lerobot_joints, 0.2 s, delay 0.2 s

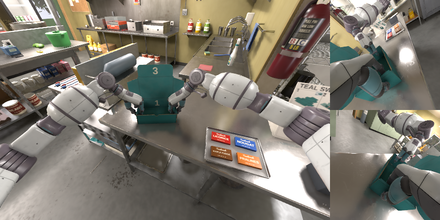R joints 93 37 -73 88 99 -68 -56, 747 -68 46, 10 -3 -99, -12 99 -4, 0, tips 22 50 153, 24 74 153, 9 57 76. L joints 73 42 -44 93 90 -77 -55, 732 168 52, 10 -6 -99, -3 100 -6, 0, tips 26 -49 150, 33 -71 154, 9 -56 79. Torso joints 473. Base. Head 0 42. Camera 197 0 552, 75 0 -67, 0 -100 0
{"right_j1.pos": 93.3, "right_j2.pos": 37.4, "right_j3.pos": -73.4, "right_j4.pos": 87.6, "right_j5.pos": 98.6, "right_j6.pos": -67.6, "right_j7.pos": -55.9, "right_grip.pos": 0, "right_thumb_x.pos": 21.9, "right_thumb_y.pos": 49.5, "right_thumb_z.pos": 153.0, "right_index_x.pos": 24.5, "right_index_y.pos": 74.1, "right_index_z.pos": 153.3, "right_middle_x.pos": 9.1, "right_middle_y.pos": 56.6, "right_middle_z.pos": 75.5, "left_j1.pos": 73.0, "left_j2.pos": 42.3, "left_j3.pos": -43.9, "left_j4.pos": 92.7, "left_j5.pos": 90.5, "left_j6.pos": -76.9, "left_j7.pos": -54.8, "left_grip.pos": 0, "left_thumb_x.pos": 26.2, "left_thumb_y.pos": -48.7, "left_thumb_z.pos": 150.3, "left_index_x.pos": 32.7, "left_index_y.pos": -71.1, "left_index_z.pos": 153.9, "left_middle_x.pos": 9.0, "left_middle_y.pos": -55.6, "left_middle_z.pos": 78.8, "t1.pos": 473.2, "forward.pos": 0.0, "left.pos": 0.0, "turn_left.pos": 0.0, "pan.pos": 0.1, "tilt.pos": 42.0}

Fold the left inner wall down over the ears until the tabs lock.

{"right_j1.pos": 92.9, "right_j2.pos": 36.9, "right_j3.pos": -73.6, "right_j4.pos": 86.0, "right_j5.pos": 99.0, "right_j6.pos": -67.9, "right_j7.pos": -56.8, "right_grip.pos": 0, "right_thumb_x.pos": 23.7, "right_thumb_y.pos": 65.5, "right_thumb_z.pos": 147.2, "right_index_x.pos": 26.3, "right_index_y.pos": 63.0, "right_index_z.pos": 149.7, "right_middle_x.pos": 9.1, "right_middle_y.pos": 55.3, "right_middle_z.pos": 79.1, "left_j1.pos": 72.6, "left_j2.pos": 41.7, "left_j3.pos": -44.5, "left_j4.pos": 91.2, "left_j5.pos": 90.1, "left_j6.pos": -76.9, "left_j7.pos": -56.5, "left_grip.pos": 0, "left_thumb_x.pos": 23.6, "left_thumb_y.pos": -61.8, "left_thumb_z.pos": 146.2, "left_index_x.pos": 27.1, "left_index_y.pos": -53.3, "left_index_z.pos": 146.8, "left_middle_x.pos": 9.0, "left_middle_y.pos": -55.9, "left_middle_z.pos": 79.0, "t1.pos": 471.2, "forward.pos": -0.1, "left.pos": 0.0, "turn_left.pos": 0.0, "pan.pos": 0.1, "tilt.pos": 42.0}
